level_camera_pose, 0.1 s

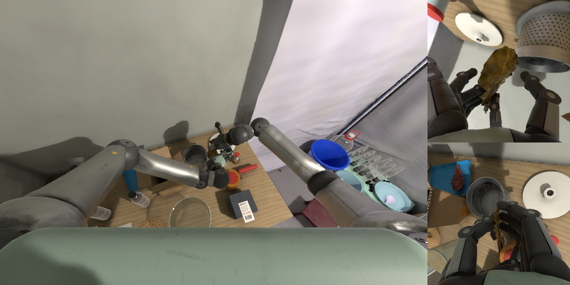R -7 637 429, -49 82 31, 75 20 63, 0, tips 0 -7 144, 23 6 146, 0 7 146, -23 6 146. L -1 685 400, -12 57 81, -94 20 -28, 80, tips 0 50 145, 23 -103 129, 0 -47 146, -23 -103 129. Base. Head 0 54. Camera 849, 0 82 58, 100 0 0
R498659357451582531575520563000t500500500i500500500m500500500r500500500 L500671350488557581406520472080t500500500i500500500m500500500r500500500 B500500500 E500500

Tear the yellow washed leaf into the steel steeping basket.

R498659356462582542582510556000t500516491i500492496m500487494r500492496 L501672350475558578409513461062t500492500i500501500m500512500
